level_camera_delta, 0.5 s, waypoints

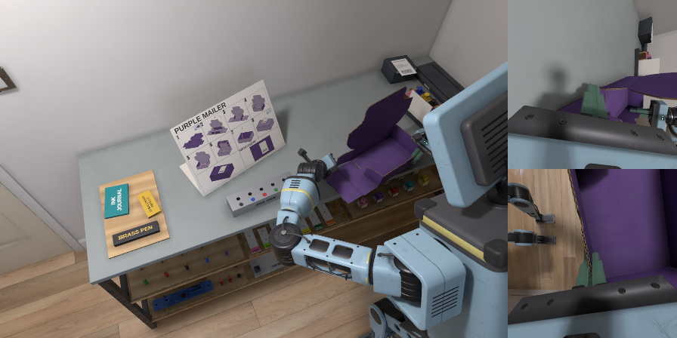R 593 1145 868, -30 94 -13, -55 -6 83, 3. L 261 1133 857, 49 59 64, 71 -70 9, 0. Base. Camera 1184, -3 81 59, 100 4 0

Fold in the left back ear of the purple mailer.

R500506500500500500498 L534501531500498500500 B500500500
